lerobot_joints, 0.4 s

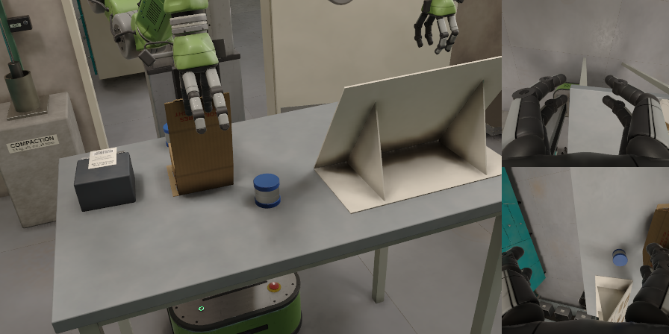R joints -13 -1 54 75 113 151 -47, 550 -105 257, 26 -1 -97, -96 7 -26, 126, tips 18 -93 133, 18 92 134, -18 93 134, -18 -93 134. L joints 85 5 52 48 132 132 -130, 120 676 139, 0 0 -100, 100 7 0, 57, tips 19 36 146, 18 -36 146, -18 -37 146, -18 37 146. Torso joints 844. Base. Camera 1331 -252 635, -82 23 -52, 31 95 -8
{"right_j1.pos": -13.0, "right_j2.pos": -1.2, "right_j3.pos": 54.2, "right_j4.pos": 75.2, "right_j5.pos": 113.4, "right_j6.pos": 150.6, "right_j7.pos": -47.4, "right_grip.pos": 100, "right_thumb_x.pos": 18.5, "right_thumb_y.pos": -92.6, "right_thumb_z.pos": 133.4, "right_index_x.pos": 18.4, "right_index_y.pos": 92.1, "right_index_z.pos": 134.4, "right_middle_x.pos": -18.4, "right_middle_y.pos": 93.0, "right_middle_z.pos": 134.4, "right_ring_x.pos": -18.4, "right_ring_y.pos": -93.1, "right_ring_z.pos": 134.4, "left_j1.pos": 85.4, "left_j2.pos": 4.8, "left_j3.pos": 51.8, "left_j4.pos": 47.9, "left_j5.pos": 131.8, "left_j6.pos": 131.9, "left_j7.pos": -129.7, "left_grip.pos": 45, "left_thumb_x.pos": 18.7, "left_thumb_y.pos": 36.3, "left_thumb_z.pos": 146.1, "left_index_x.pos": 18.4, "left_index_y.pos": -36.5, "left_index_z.pos": 146.4, "left_middle_x.pos": -18.4, "left_middle_y.pos": -36.9, "left_middle_z.pos": 146.3, "left_ring_x.pos": -18.4, "left_ring_y.pos": 36.8, "left_ring_z.pos": 146.1, "t1.pos": 844.3, "forward.pos": 0.0, "left.pos": 0.0, "turn_left.pos": 0.0}

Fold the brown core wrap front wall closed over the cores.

{"right_j1.pos": -17.0, "right_j2.pos": -28.9, "right_j3.pos": 82.3, "right_j4.pos": 71.9, "right_j5.pos": 109.7, "right_j6.pos": 155.2, "right_j7.pos": -47.2, "right_grip.pos": 100, "right_thumb_x.pos": 18.8, "right_thumb_y.pos": -93.2, "right_thumb_z.pos": 134.1, "right_index_x.pos": 18.4, "right_index_y.pos": 94.4, "right_index_z.pos": 134.0, "right_middle_x.pos": -18.4, "right_middle_y.pos": 92.9, "right_middle_z.pos": 134.5, "right_ring_x.pos": -18.4, "right_ring_y.pos": -92.6, "right_ring_z.pos": 134.1, "left_j1.pos": 85.4, "left_j2.pos": 4.9, "left_j3.pos": 51.2, "left_j4.pos": 48.1, "left_j5.pos": 132.1, "left_j6.pos": 131.3, "left_j7.pos": -129.2, "left_grip.pos": 45, "left_thumb_x.pos": 18.7, "left_thumb_y.pos": 36.7, "left_thumb_z.pos": 146.1, "left_index_x.pos": 18.4, "left_index_y.pos": -36.7, "left_index_z.pos": 146.4, "left_middle_x.pos": -18.4, "left_middle_y.pos": -37.7, "left_middle_z.pos": 146.2, "left_ring_x.pos": -18.4, "left_ring_y.pos": 37.8, "left_ring_z.pos": 146.1, "t1.pos": 847.3, "forward.pos": 0.1, "left.pos": 0.0, "turn_left.pos": 0.0}
